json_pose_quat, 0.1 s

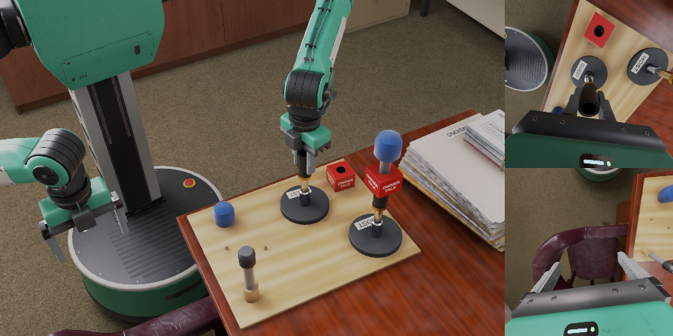R 651 -224 247, 0 0 -100, 0 100 0, 110. L 617 264 151, 0 0 -100, 99 15 0, 31. Camera 1372 -248 1036, -64 32 -70, 50 86 -6
{"right": {"position": [0.651, -0.224, 0.247], "rotation": [0.002, 0.000, 1.000, 0.001], "gripper": 0.110}, "left": {"position": [0.617, 0.264, 0.151], "rotation": [0.000, 0.651, 0.759, -0.002], "gripper": 0.031}}

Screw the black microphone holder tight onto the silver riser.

{"left": {"rotation": [-0.004, 0.813, 0.583, -0.001], "gripper": 0.019}}
